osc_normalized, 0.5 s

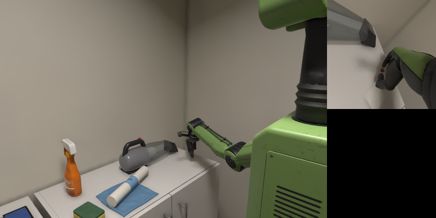R 659 -484 28, -4 -4 -100, 73 -68 -1, 12, tips 17 28 106, 17 67 107, 6 43 75, -10 40 66. Camera -7 415 533, 68 -70 -22, -72 -70 0

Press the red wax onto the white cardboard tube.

[-0.007, -0.171, -0.034, 0.037, -0.048, -0.119, 0.74, 0.000, 0.000, 0.000, 0.000, 0.000, 0.000, 0.000, 0.000, 0.000, 0.000, 0.000, 0.000]
